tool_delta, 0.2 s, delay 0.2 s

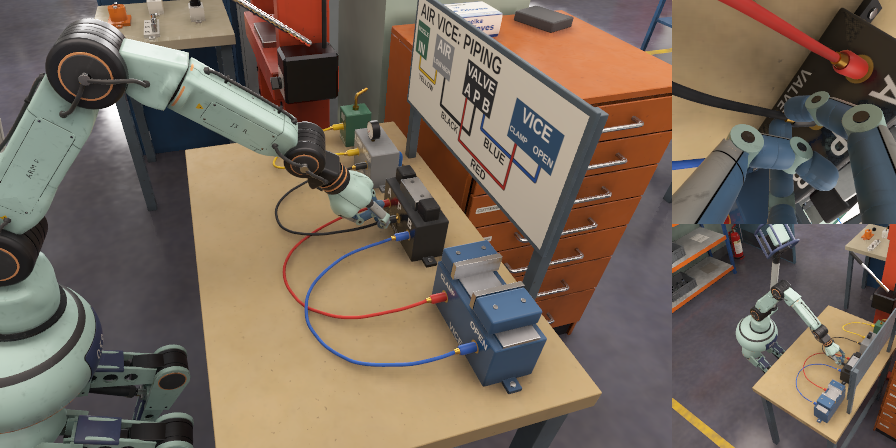R 93 661 791, 57 80 18, 76 -60 24, 16, tips 0 28 102, 10 3 143, -9 2 142. Base. Camera 711, 0 64 76, 100 -1 0

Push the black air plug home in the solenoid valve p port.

R500499499500500500485t500500498i485497491m516497490 B500500500
